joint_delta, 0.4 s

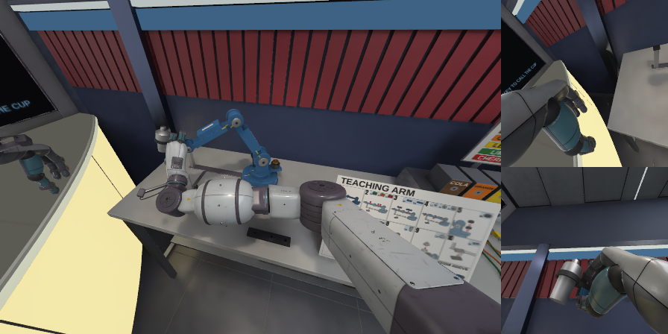R joints 86 0 -95 88 -49 -86 122, 745 332 1136, 92 37 -16, 28 -29 91, 25, tips 22 35 152, 30 79 154, 6 81 154. L joints 126 101 -100 117 62 -71 50, 540 641 1115, 0 0 -100, -86 -51 0, 58, tips 21 -19 153, 30 -97 155, 5 -98 154. Torso joints 503. Base. Head 3 39. Camera 185 5 1483, 78 4 -63, 5 -100 0

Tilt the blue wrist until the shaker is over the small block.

R511530438492481531453485t507531489i500482494m501489496 L500499500499500500500499t500500500i500499500m500500500
